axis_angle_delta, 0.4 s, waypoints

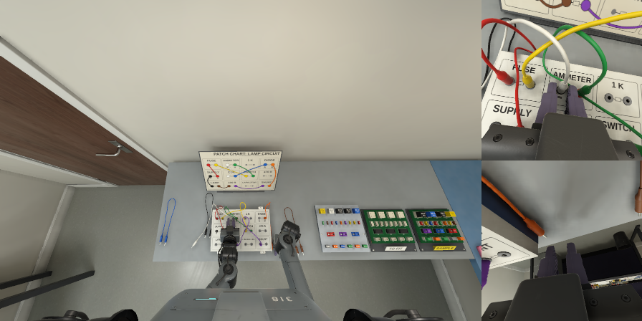R 68 -200 49, -56 12 -82, -22 -98 0, 17. L 226 54 62, 70 1 -72, 1 -100 -1, 17. Base. Head 0 69. Camera 216 0 1016, 36 0 -93, 0 -100 0

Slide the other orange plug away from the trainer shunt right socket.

right position: 0.2 -0.2 0.1; rotation: 0.00 -0.11 0.99 11.9; gripper: 2.3
left position: -3.6 0.5 5.7; rotation: 0.09 0.57 -0.82 5.4
